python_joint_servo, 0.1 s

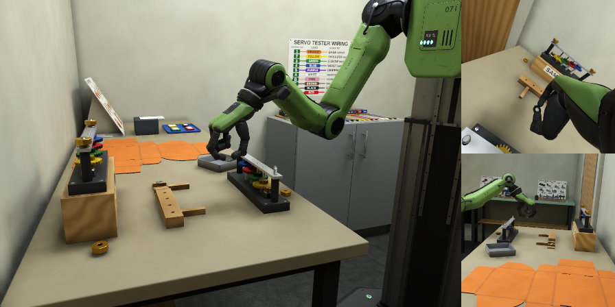R joints 24 11 100 -88 16, 591 -246 104, 1 0 -100, 95 -30 1, 6, tips 17 32 107, 18 60 108, 7 45 65, -10 43 58. Torso joints 715. Base. Camera 1073 334 312, -63 -74 -24, -76 64 0
arm.servo_j([0.420, 0.186, 1.742, -1.534, 0.281])
arm.gripper.move(0.006)
arm.move_thumb(0.017, 0.032, 0.107)
arm.move_index(0.018, 0.060, 0.108)
arm.move_middle(0.007, 0.045, 0.065)
arm.move_ring(-0.010, 0.043, 0.058)
torso.move(0.715)
base.move(0.000, 0.000, 0.000)

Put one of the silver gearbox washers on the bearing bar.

arm.servo_j([0.368, 0.096, 1.875, -1.609, 0.148])
arm.gripper.move(0.000)
arm.move_thumb(0.017, 0.036, 0.105)
arm.move_index(0.019, 0.055, 0.106)
arm.move_middle(0.007, 0.044, 0.064)
arm.move_ring(-0.010, 0.043, 0.057)
